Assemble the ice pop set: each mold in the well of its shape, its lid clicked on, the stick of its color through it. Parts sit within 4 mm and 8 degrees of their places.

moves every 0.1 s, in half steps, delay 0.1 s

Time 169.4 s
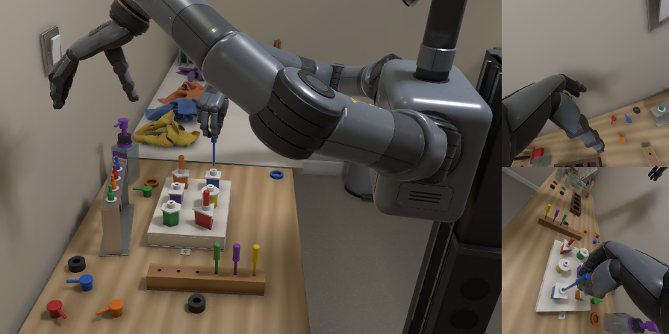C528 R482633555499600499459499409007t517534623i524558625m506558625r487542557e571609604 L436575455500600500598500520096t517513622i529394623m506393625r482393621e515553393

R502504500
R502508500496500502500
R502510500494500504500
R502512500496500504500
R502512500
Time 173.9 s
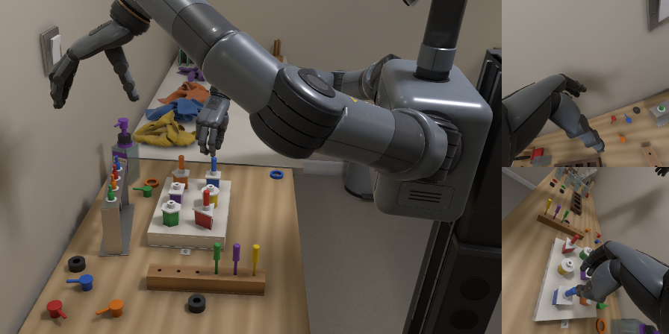C528 R482642550497600497459496409029t517524623i526570625m506570625r487540567e573613603 L437575455500600500598500520096t517513622i529394623m506393625r482393621e515553393

R492498396
R494502394502500500500
R498504394
R504504394
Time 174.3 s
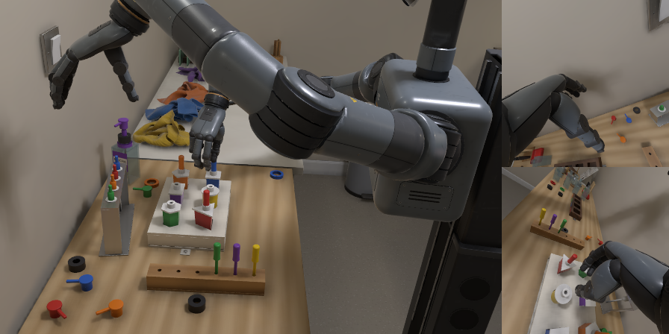C528 R480642527498600498459498409029t517524623i526570625m506570625r487540567e563616598 L436575455500600500598500520096t517513622i529394623m506393625r482393621e515553393

R506504396
R508504398500500500500
R510506396
R514508396500500500500
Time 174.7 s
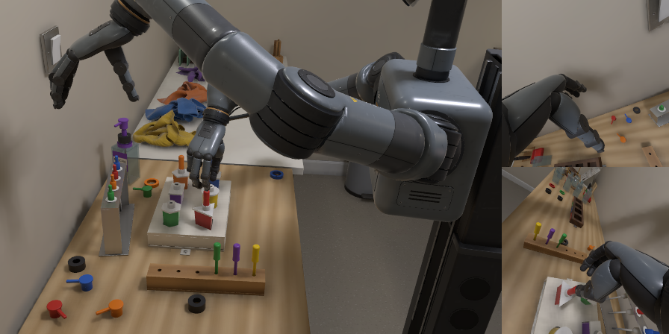C528 R482643502499600499459498409029t517524623i526570625m506570625r487540567e550621587 L436575455500600500598500520096t517513622i529394623m506393625r482393621e515553393

R516508398
R520510398500500500500
R522512400
R522516408
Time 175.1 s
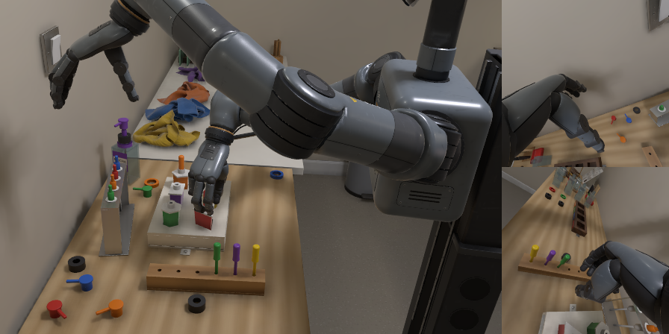C528 R486645482499600499459499409029t517524623i526570625m506570625r487540567e543624578 L436575455500600500598500520096t517513622i529394623m506393625r482393621e515553393

R522518418500500500500
R519522440
R509526468
R504524490
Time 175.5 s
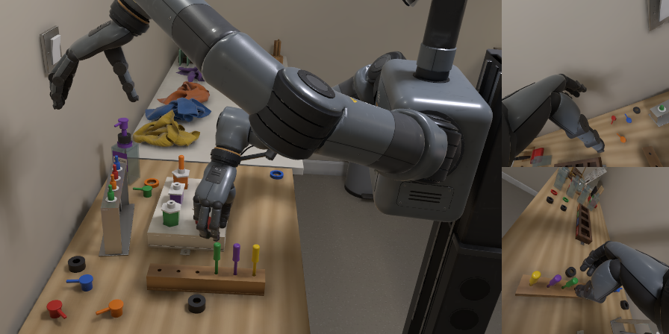C528 R490650466500600500459500409029t517524623i526570625m506570625r487540567e538627567 L436575455500600500598500520096t517513622i529394623m506393625r482393621e515553393

hold
hold
hold
R500500500
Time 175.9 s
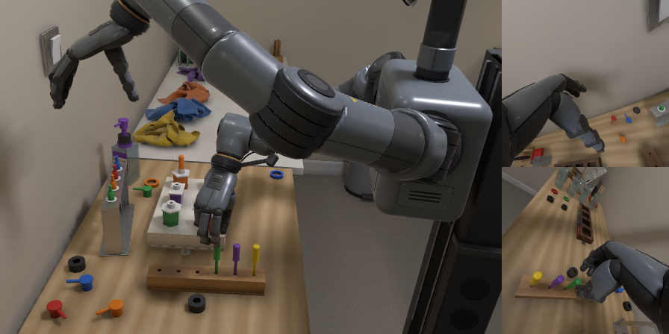C528 R490652466500600499459499409029t517524623i526570625m506570625r487540567e538628566 L436575455500600500598500520096t517513622i529394623m506393625r482393621e515553393

R500506500t500505500i499494500m500494500
R500516500
R500526500i499494499m500494499
R502532500502502500500t500504500i499494499m500494499
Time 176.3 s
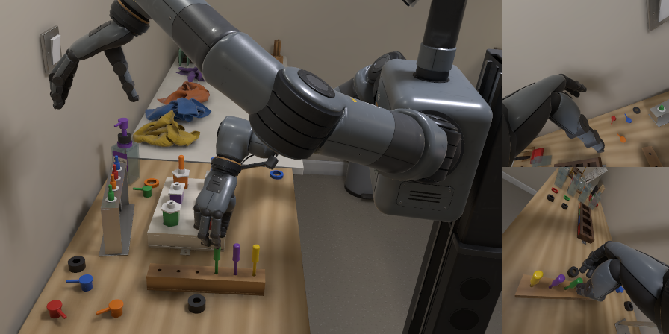C528 R490655466500600499459499409019t517528623i525564625m506564625r487540567e539629566 L436575455500600500598500520096t517513622i529394623m506393625r482393621e515553393

R502532500i499495500m500495500
R500526500500500500500t500504500m500496500
R500516502t500504500i500496500m500496500
R500508502t500504500i499495500m500495500
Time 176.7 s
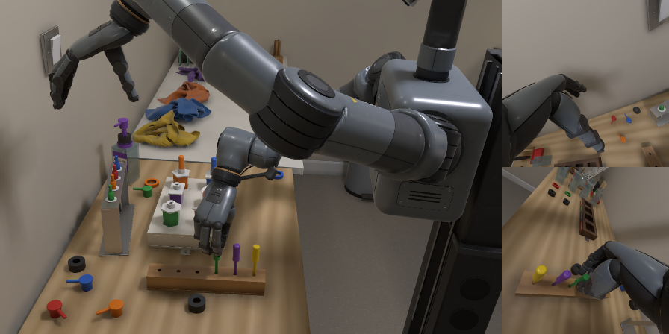C528 R490661466500600500459500409010t517532624i525559625m506559624r487540567e541631566 L436575455500600500598500520096t517513622i529394623m506393625r482393621e515553393

Rt500501500i500499500m500499500
Rt501506498i500498499m500499499r500501499
Rt501511497i500496498m500497498r500500497
Rt502513496i500494498m500495498
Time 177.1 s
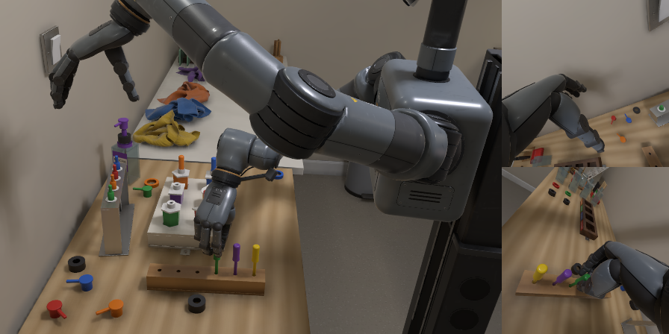C528 R490661466500600500459500409009t517533623i524558625m506558624r487540566e541631566 L437575455500600500598500520096t517513622i529394623m506393625r482393621e515553393

Rt501512496m500495497r500500497
Rt501512496i499493497m500494497r500500497
Rr500500497
R500488500m500494498r500500497
